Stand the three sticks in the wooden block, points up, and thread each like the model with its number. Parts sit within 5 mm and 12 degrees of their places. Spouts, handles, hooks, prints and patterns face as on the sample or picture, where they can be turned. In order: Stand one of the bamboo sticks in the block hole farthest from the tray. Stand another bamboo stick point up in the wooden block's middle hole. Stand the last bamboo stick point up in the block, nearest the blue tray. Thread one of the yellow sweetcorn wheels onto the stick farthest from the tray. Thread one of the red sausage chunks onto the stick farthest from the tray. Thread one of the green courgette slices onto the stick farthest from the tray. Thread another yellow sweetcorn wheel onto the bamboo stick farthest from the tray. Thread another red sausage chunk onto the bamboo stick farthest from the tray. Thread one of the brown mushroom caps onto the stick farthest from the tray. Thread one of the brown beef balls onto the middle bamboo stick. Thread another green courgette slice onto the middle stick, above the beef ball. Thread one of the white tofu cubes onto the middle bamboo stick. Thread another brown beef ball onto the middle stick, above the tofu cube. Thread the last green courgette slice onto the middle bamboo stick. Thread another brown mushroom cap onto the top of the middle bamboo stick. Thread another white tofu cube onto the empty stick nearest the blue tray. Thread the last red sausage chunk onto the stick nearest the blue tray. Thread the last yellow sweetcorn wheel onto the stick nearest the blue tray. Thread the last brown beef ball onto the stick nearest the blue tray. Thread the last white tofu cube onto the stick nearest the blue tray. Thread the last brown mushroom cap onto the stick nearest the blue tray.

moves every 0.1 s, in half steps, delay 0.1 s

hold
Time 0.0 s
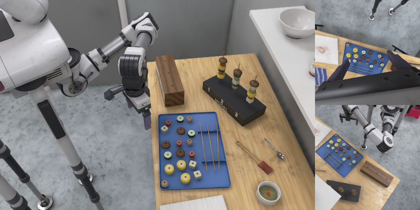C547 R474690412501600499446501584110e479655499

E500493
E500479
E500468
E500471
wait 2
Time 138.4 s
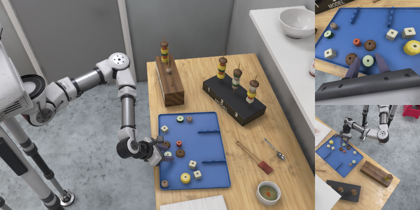C547 R500754413564570532545500411045e449690481

hold
R500500500500500500497
R500500500500500500496
hold
R500500500500500500497
hold
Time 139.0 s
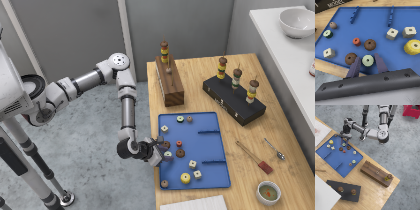C547 R500754413564570532545500411038e449690480

R500500500500500500497
hold
R500500500500500500497
hold
R500500500500500500497
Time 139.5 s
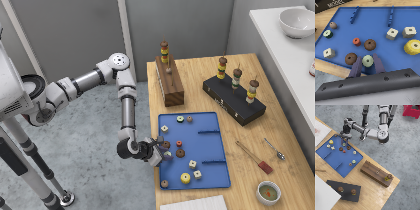C547 R500754413564570532545500411032e449690480

hold
hold
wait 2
R499470504
R499442514
R498426540500504500500e458444547
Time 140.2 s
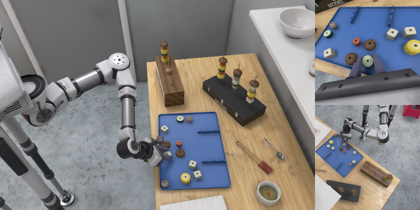C547 R500751414564570532545499411031e448687482

R495428568500506500500e433438564
R495432589500508500500e405440582
R494438595500508500500e391448579
R495440599500508500500e380454573
R494438597500510500500e374456561
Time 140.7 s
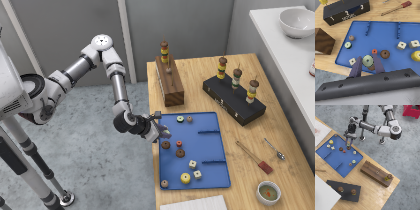C547 R499733433566570528540500408031e424673500

R495440599500510500500e372460549
R495440599500508500500
R495440599500508500500
R495438599500508500500
R495438599500510500500
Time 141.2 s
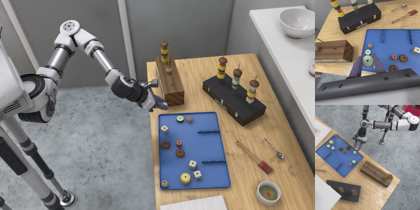C547 R497718458567570523532500405031e393664510

R495438599500510500500
R495440599500508498500
R495440599500508498500e424486494
R495440599500508500500e434490493
R495438599500510500500
